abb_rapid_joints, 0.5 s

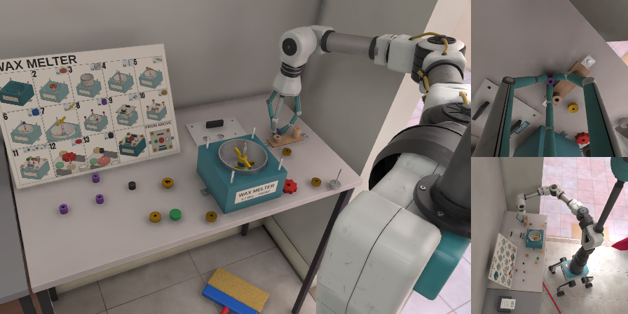R joints 84 73 -95 72 -88 76 11, 529 -538 14, 0 0 -100, -98 21 0, 12, tips 0 -11 199, 12 7 200, -11 7 199. Torso joints 316. Base. Camera 0 390 753, 45 -63 -64, -74 -66 13
MoveAbsJ [83.9,72.6,-94.9,71.6,-88.4,75.6,10.8], vmax, fine, tool0;
g_MoveTo 12.0;
Set_thumb [0.0,-10.8,198.9];
Set_index [12.0,6.8,199.5];
Set_middle [-10.8,6.6,198.8];
Set_torso [316.0];
Set_base [0.0,0.0,0.0];

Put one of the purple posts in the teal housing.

MoveAbsJ [88.9,73.7,-92.3,79.5,-90.4,83.0,9.3], vmax, fine, tool0;
g_MoveTo 0.2;
Set_thumb [0.0,-1.2,195.6];
Set_index [-1.8,-1.5,194.0];
Set_middle [1.9,-0.4,194.0];
